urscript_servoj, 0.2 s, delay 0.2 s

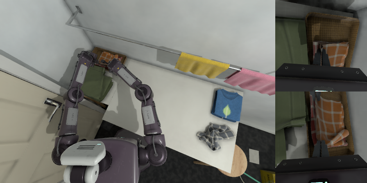R joints 91 -5 -101 41 -51 -1 67, 718 93 58, 47 29 -83, 86 -37 35, 2. L joints 93 5 -143 17 -43 43 16, 784 248 46, 35 -6 -93, 84 -42 34, 3. Torso joints 627. Base. Camera 165 -198 988, 32 8 -94, -1 -100 -9
servoj([1.5852, -0.0834, -1.7629, 0.7232, -0.8851, -0.0139, 1.1704]) # right
rq_move(250) # right
servoj([1.6174, 0.0837, -2.4992, 0.2982, -0.7549, 0.7490, 0.2735]) # left
rq_move(247) # left
set_torso([0.627])
set_base([0.000, 0.000, 0.0000])

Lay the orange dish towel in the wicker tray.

servoj([1.5856, -0.0823, -1.7628, 0.7244, -0.8863, -0.0138, 1.1705]) # right
rq_move(225) # right
servoj([1.6164, 0.0828, -2.5022, 0.2963, -0.7541, 0.7520, 0.2748]) # left
rq_move(224) # left
set_base([0.000, 0.000, -0.0003])
